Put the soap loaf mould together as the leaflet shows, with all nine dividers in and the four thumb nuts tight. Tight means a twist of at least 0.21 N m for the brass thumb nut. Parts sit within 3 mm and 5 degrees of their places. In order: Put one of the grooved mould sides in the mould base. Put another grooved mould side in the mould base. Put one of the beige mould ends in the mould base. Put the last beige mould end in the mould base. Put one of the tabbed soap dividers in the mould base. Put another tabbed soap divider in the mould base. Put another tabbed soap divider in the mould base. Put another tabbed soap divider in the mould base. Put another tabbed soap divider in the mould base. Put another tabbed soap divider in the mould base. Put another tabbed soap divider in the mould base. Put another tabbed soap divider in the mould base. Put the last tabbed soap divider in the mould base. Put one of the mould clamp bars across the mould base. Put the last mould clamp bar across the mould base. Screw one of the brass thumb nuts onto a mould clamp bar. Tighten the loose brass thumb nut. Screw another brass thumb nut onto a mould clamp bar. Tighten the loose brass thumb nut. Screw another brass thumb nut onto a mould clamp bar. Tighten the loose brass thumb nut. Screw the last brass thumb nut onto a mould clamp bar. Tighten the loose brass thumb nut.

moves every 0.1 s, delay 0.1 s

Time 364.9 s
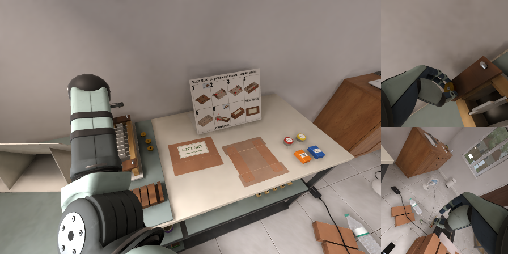C545 R684616276511599503593489536006t513526605i513552606m505537562r492534555e602544226 L395642407500600500549500413019t518477604i521445605m503447604r492464547e437556334 E542545

L502498501501510499500
L502498501500507499500
L502498500500505500500t495468485
L501498499501504500500
L501498499501504500500
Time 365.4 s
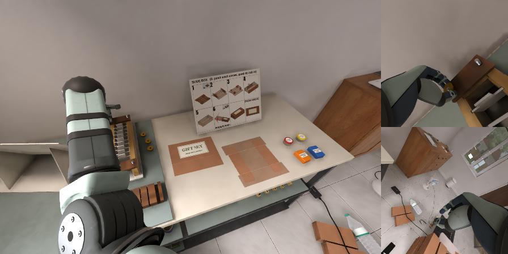C545 R684616276510599503593489536006t513526605i513552606m505537562r492534555e602544226 L395642408501600500538500407019t518478604i518446605m504446604r492464547e434556333 E542545

L501499499500505500500t494468485i500516494
L501499499500508500500
L500498499500511500500
L500499499500512500500
L500499499500512500500t493468486m501514494
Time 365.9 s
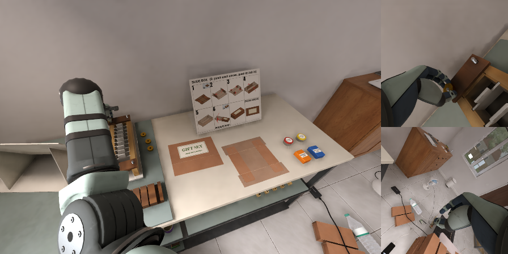C545 R684616276510599503593489536006t513526605i513552606m505537562r492534555e602544226 L395642408501600500525500403018t517477604i521447605m504446605r492464547e431558332 E542545

L499499499500509500500
L499499499500506500500t491468485i497514495
L500499498500498500500
hold
hold
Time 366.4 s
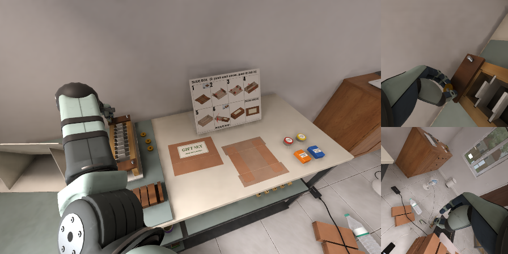C545 R684616276511599503593489535006t513526605i513552606m505537562r492534555e602544226 L395642408501600500519500402018t518477604i520447605m505446605r492464547e430559332 E542545

Lt490468485
hold
Lt496481494i499508498m500508497
Lt499498500i500501500m500501500
Lt500501500i500499500m500499500
hold
Lt498500500i500499500m500499500
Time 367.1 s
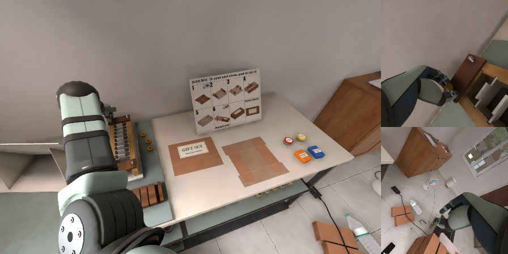C545 R684616276511599503593489536006t513526605i513552606m505537562r492534555e602544226 L395642408501600500519500402022t519479604i520445605m505444605r492464547e430559331 E542545

Lt498501500m500499500
Lt498504500i500496500m500496500
Lt496508500i500491500m500491500r500502504
Lt495508500i500490500m501491500r500501504
Lt496505500i500494500m501495500r500501504
Lt498501500r500501504
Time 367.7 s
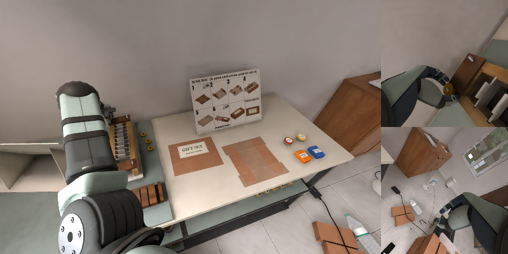C545 R684616276510599503593489536006t513526605i513552606m505537562r492534555e602544226 L395642407501600500519500402040t514487604i520435605m505435605r492465551e430559331 E542545

Lt499499500r500501504
hold
Lr500500502
L500498499
hold
L501493498
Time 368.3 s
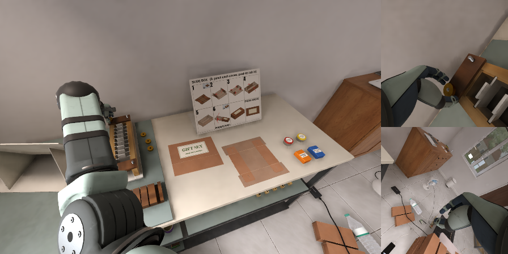C545 R684616276510599503593489536006t513526605i513552606m505537562r492534555e602544226 L395642408501600500519500402039t513486604i520435605m506435605r492466555e430559331 E542545

L502481498
L509473497500499500500
L522473494500496500500
L536481492501492500500
L544497490501488501500
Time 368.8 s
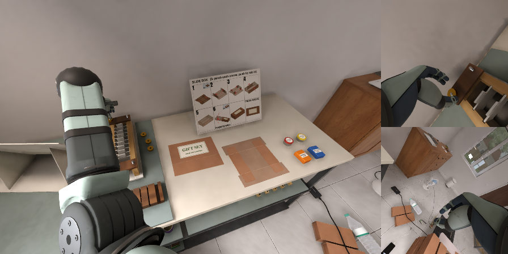C545 R685616276511599503593489535006t513526605i513552606m505537562r492534555e602544226 L404632406501600501524500403039t513486604i520435605m506435605r492466555e440546331 E542545

L548510489500486501500
L548516489500486500500
L546519490500486500500
L540524491500487501500
L534531492500490501500
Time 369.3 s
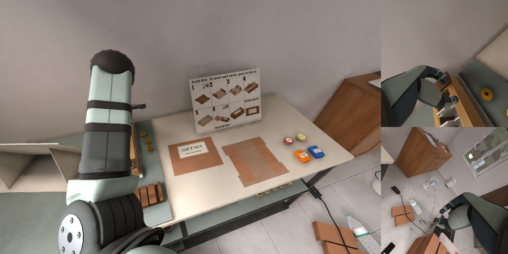C545 R684616276511599503593489536006t513526605i513552606m505537562r492534555e602544226 L428641401500600501548501412039t513486604i520435605m506435605r492466555e460542334 E542545

L524537494500495500500
L514537496
L506530498
L502519498
hold
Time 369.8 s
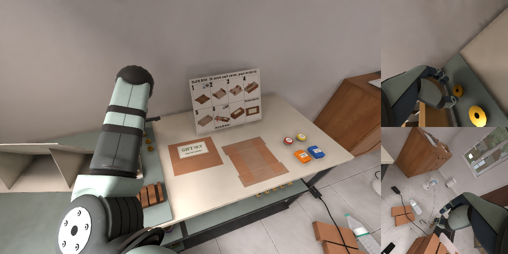C545 R684616276511599503593489536006t513526605i513552606m505537562r492534555e602544226 L435657399500600500552501414039t513486604i520435605m506435605r492466555e465553338 E542545

hold
hold
L500499499
hold
hold
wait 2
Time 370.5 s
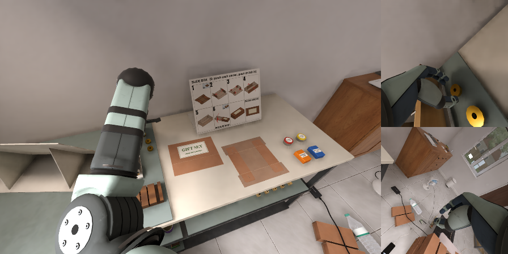C545 R684616276510599503593489536006t513526605i513552606m505537562r492534555e602544226 L435658400500600501552501414039t513486604i520435605m506435605r492466555e465554338 E542545

hold
hold
L499500498
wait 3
L502507500500499500500
L503514500500498501500
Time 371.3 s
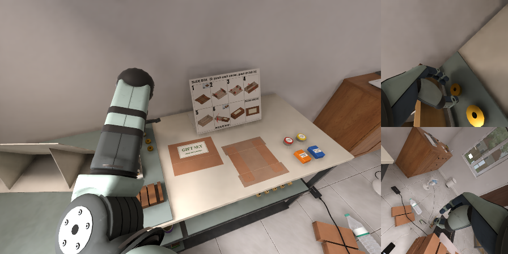C545 R684616276510599503593489536006t513526605i513552606m505537562r492534555e602544226 L436659400500600501552500415039t513486604i520435605m506435605r492466555e465555339 E542545

L501514499
L500509500
L500504499
L500500499500500500500
L500499498
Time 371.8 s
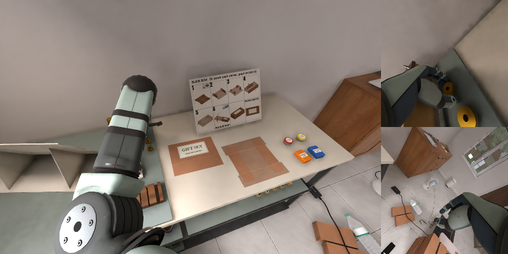C545 R684616276510599503593489536006t513526605i513552606m505537562r492534555e602544226 L436664400499600500553501415039t513486604i520435605m506435605r492466555e466559340 E542545

hold
L500499499
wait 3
Lt499496500i500503500m500503500
Lt499495500i500505500m500505500
Lt500495500m500505500
Lt500496500i500505500m500505500
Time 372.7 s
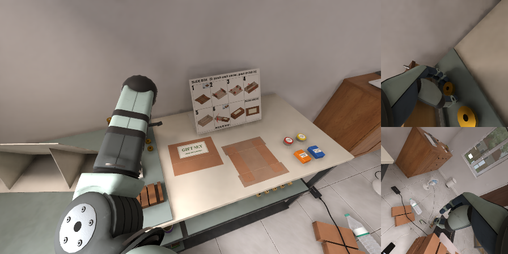C545 R684616276510599503593489536006t513526605i513552606m505537562r492534555e602544226 L436664400499600500553501415032t512483605i520439605m506438605r492466555e466559340 E542545

Lt500496500i500505500m500505500
Lt500496500i500505500m500505500
Lt500501500i500505500m500505500
Lt500497499i500501499m500501499
Lt501491498i499502499m500503498r500500499
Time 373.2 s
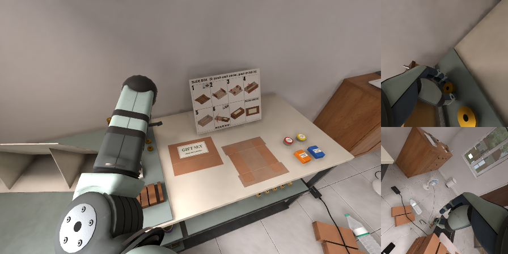C545 R684616276510599503593489536006t513526605i513552606m505537562r492534555e602544226 L436664400499600500553501415025t512482605i520444606m506444606r492466555e466559340 E542545

Lt501485497i499503499m499504498r500500497
Lt501486497i499505499
Li499506499m499506498
Li499507498m500507498r500500498
Lr500500498
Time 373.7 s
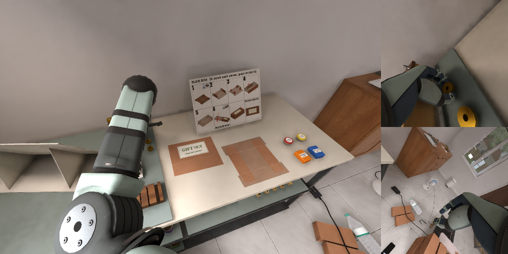C545 R684616276510599503593489536006t513526605i513552606m505537562r492534555e602544226 L436664400499600500553501415022t513478604i519444605m505443605r492466552e466559340 E542545

Lr500500498
L500492499
L500479499i500506499r500500498
L500466499
L498458499
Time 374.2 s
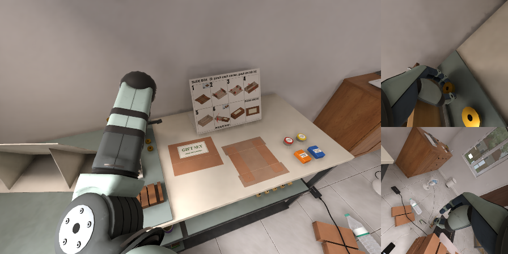C545 R684616276510599503593489536006t513526605i513552606m505537562r492534555e602544226 L436657400499600500553501415022t513479604i520444605m505443605r492466549e466553338 E542545

L494455502500498500500r500499498
L488454507500496500500
L480459513500492499500
L472466520500487499500
L468475522500484499500t500488497r499499499
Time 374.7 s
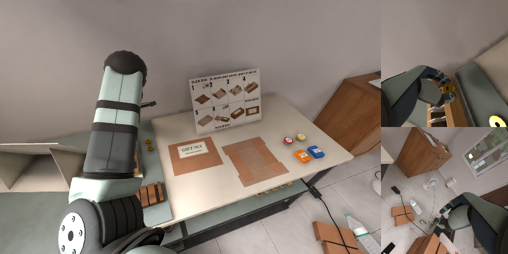C545 R684616276510599503593489536006t513526605i513552606m505537562r492534555e601544226 L428635406500600500562500422022t513479604i520444605m505443605r492465547e462542334 E542545

L470484520501485500500
L476493516501489500500
L482503512501493500500
L489509506
L495511502
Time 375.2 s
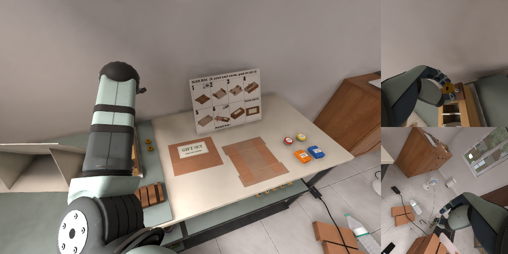C545 R684616276510599503593489536006t513526605i513552606m505537562r492534555e602544226 L416634414500600501575500434022t512479604i520444605m505443605r491464546e456551337 E542545

L499507499
L500503499
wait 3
L500498498
hold
hold
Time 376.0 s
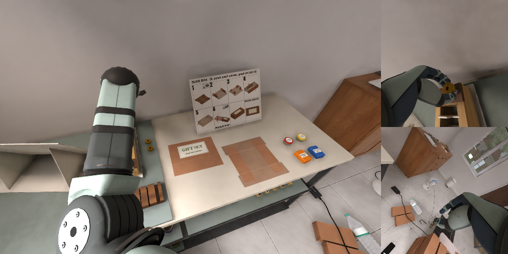C545 R684616276510599503593489536006t513526605i513552606m505537562r492534555e602544226 L416636414500600501575500434022t512479604i520444605m505443605r491464546e456553337 E542545

L500500498
L499502497
L499502497
L500501498
L500500498t502488497
hold
